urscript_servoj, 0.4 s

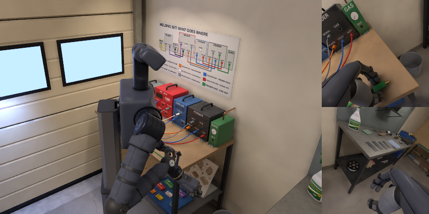R joints -33 30 -28 143 -31 -77 75, 289 -200 984, 16 10 -98, 86 -50 9, 23, tips 15 28 124, 24 66 126, 6 66 125, -10 41 66, -22 39 60. L joints -42 14 -10 117 -29 -48 68, 260 248 834, 7 -10 -99, -84 -55 0, 23, tips 15 -28 124, 24 -66 125, 6 -64 124, -10 -40 66, -21 -40 59. Torso joints 885. Base. Camera -27 -1143 1938, 13 89 -44, 99 -14 3
servoj([-0.5772, 0.5230, -0.4923, 2.4917, -0.5324, -1.3520, 1.3084]) # right
rq_move(194) # right
set_thumb([0.015, 0.028, 0.124]) # right
set_index([0.024, 0.066, 0.126]) # right
set_middle([0.006, 0.066, 0.125]) # right
set_ring([-0.010, 0.041, 0.066]) # right
set_little([-0.022, 0.039, 0.060]) # right
servoj([-0.7310, 0.2478, -0.1806, 2.0434, -0.5032, -0.8309, 1.1934]) # left
rq_move(195) # left
set_thumb([0.015, -0.028, 0.124]) # left
set_index([0.024, -0.066, 0.125]) # left
set_middle([0.006, -0.064, 0.124]) # left
set_ring([-0.010, -0.040, 0.066]) # left
set_little([-0.021, -0.040, 0.059]) # left
set_torso([0.885])
set_base([0.000, 0.000, 0.0000])

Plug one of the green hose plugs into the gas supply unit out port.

servoj([-0.5763, 0.5235, -0.4912, 2.4925, -0.5298, -1.3529, 1.3076]) # right
set_index([0.024, 0.065, 0.126]) # right
set_middle([0.007, 0.066, 0.125]) # right
set_ring([-0.010, 0.041, 0.065]) # right
set_little([-0.021, 0.039, 0.060]) # right
servoj([-0.7303, 0.2482, -0.1813, 2.0405, -0.4976, -0.8314, 1.1933]) # left
rq_move(216) # left
set_thumb([0.015, -0.031, 0.125]) # left
set_index([0.024, -0.060, 0.126]) # left
set_middle([0.006, -0.061, 0.125]) # left
set_base([0.000, 0.000, -0.0001])
